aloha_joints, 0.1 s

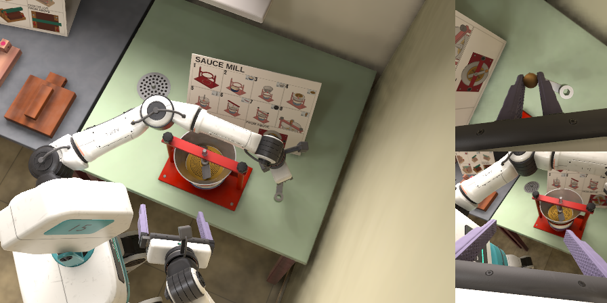R joints 88 22 -25 116 -72 101 41, 306 -5 395, 7 74 -67, 89 -35 -30, 128. L joints 101 10 -106 52 -83 75 44, 661 97 98, 26 1 -97, 3 -100 -1, 24. Torso joints 304. Base. Camera 300 -334 1651, 14 33 -94, 95 -32 2
[1.767, 0.168, -1.848, 0.916, -1.456, 1.313, 0.775, 0.19, 1.528, 0.376, -0.435, 2.029, -1.263, 1.757, 0.709, 1.00, 0.304, 0.000, 0.000, 0.000]

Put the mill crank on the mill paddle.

[1.784, 0.182, -1.814, 0.943, -1.439, 1.319, 0.621, 0.00, 1.529, 0.376, -0.435, 2.030, -1.263, 1.758, 0.710, 1.00, 0.304, 0.000, 0.000, 0.000]
